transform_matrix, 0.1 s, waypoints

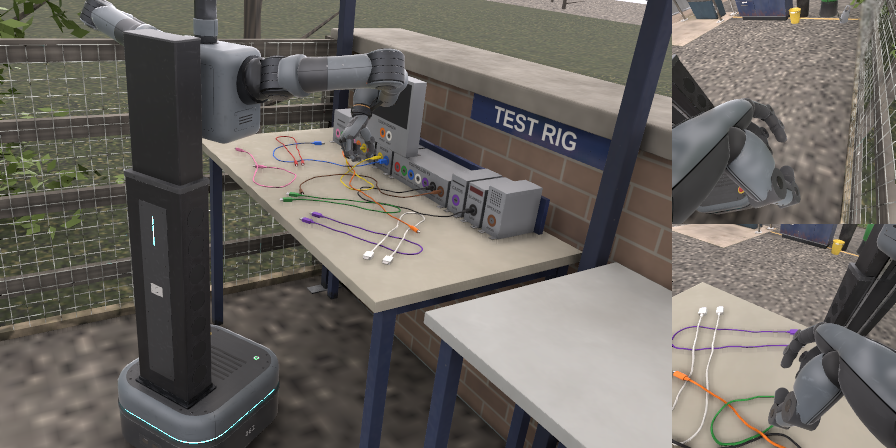R 310 -377 985, -3 -47 -88, -93 34 -15, 14, tips 17 25 107, 26 68 108, 6 44 74, -13 41 67. L 281 438 992, 5 47 -88, 97 18 15, 18, tips 17 -22 108, 26 -71 109, 6 -44 74, -13 -41 66. Base. Camera -1252 -1207 1568, 79 46 -41, 53 -85 7
right matrix: -0.369 -0.929 -0.028 0.310 -0.813 0.337 -0.474 -0.377 0.450 -0.152 -0.880 0.985; gripper: 0.014; thumb: 0.017 0.025 0.107; index: 0.026 0.068 0.108; middle: 0.006 0.044 0.074; ring: -0.013 0.041 0.067
left matrix: -0.231 0.972 0.052 0.281 0.864 0.180 0.471 0.438 0.448 0.154 -0.881 0.992; gripper: 0.018; thumb: 0.017 -0.022 0.108; index: 0.026 -0.071 0.109; middle: 0.006 -0.044 0.074; ring: -0.013 -0.041 0.066
base: 0.000 0.000 0.000

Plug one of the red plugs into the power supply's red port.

right matrix: -0.526 -0.844 -0.101 0.355 -0.728 0.509 -0.460 -0.278 0.439 -0.169 -0.882 0.975; gripper: 0.013; thumb: 0.017 0.025 0.108; index: 0.026 0.067 0.109; middle: 0.006 0.044 0.075; ring: -0.013 0.040 0.067
left matrix: -0.220 0.973 0.063 0.281 0.867 0.165 0.471 0.439 0.448 0.159 -0.880 0.992
base: 0.000 0.000 0.001
